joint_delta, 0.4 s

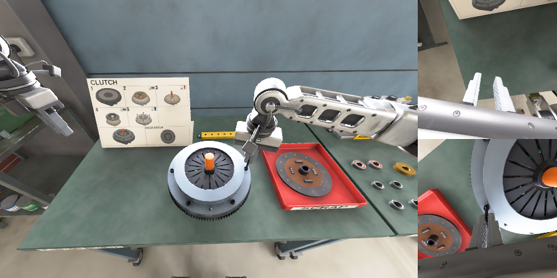R joints 80 40 -82 115 -97 94 -90, 385 -125 144, 0 0 -100, 27 96 0, 5. L joints 85 73 -71 95 -90 104 1, 420 418 233, 0 0 -100, -34 -94 1, 24. Torso joints 470. Base. Head 0 45. Camera 121 0 495, 71 0 -71, 0 -100 0

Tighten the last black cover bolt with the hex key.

R511491487501501491017495 B500500500
